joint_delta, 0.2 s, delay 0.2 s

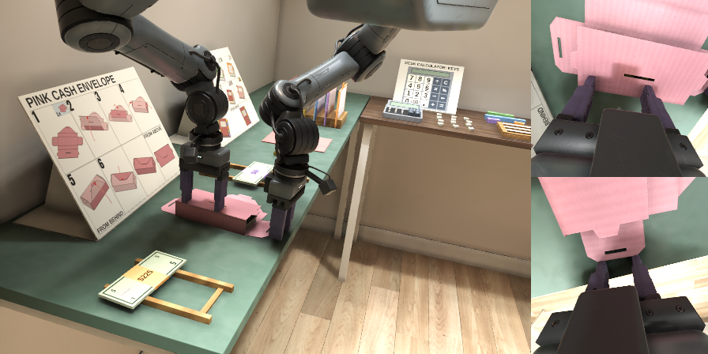R joints 39 23 -99 104 -67 -55 147, 207 -53 15, 6 1 -100, 28 -96 0, 37. L joints 59 13 -102 85 -68 -28 86, 363 25 49, 0 0 -100, -96 -28 0, 70. Torso joints 629. Base. Camera -310 694 489, 56 -74 -37, -77 -63 9

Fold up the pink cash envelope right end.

R518515486543548437486499 L496501497499507499495501 B500500500
